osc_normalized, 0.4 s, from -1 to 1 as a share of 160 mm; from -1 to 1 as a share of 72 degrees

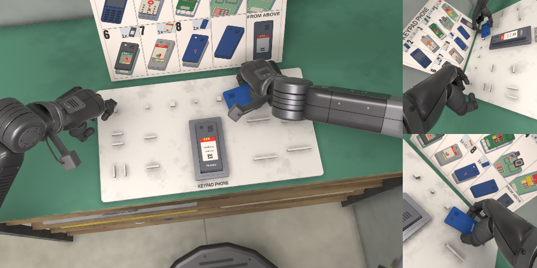R 570 -114 24, 2 0 -100, 97 23 2, 49, tips 15 15 124, 23 79 126, 7 78 125, -10 40 66, -22 39 59. L 512 231 84, -1 0 -100, -64 76 1, 13, tips 18 -27 107, 17 -67 108, 7 -43 74, -10 -40 66, -21 -39 59. Base. Camera 210 44 892, 30 -3 -95, -13 -99 -1

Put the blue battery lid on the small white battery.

[0.000, 0.000, 0.000, 0.000, 0.000, 0.000, 0.34, 0.003, 0.021, -0.008, 0.001, 0.003, -0.003, -0.004, 0.004, -0.005, 0.000, -0.003, -0.017, 0.004, 0.006, -0.011, 0.000, 0.000, 0.000, 0.000, 0.000, 0.000, 0.72, 0.000, 0.000, 0.000, 0.000, 0.000, 0.000, 0.000, 0.000, 0.000, 0.000, 0.000, 0.000, 0.000, 0.000, 0.000, 0.000, 0.000, 0.000]
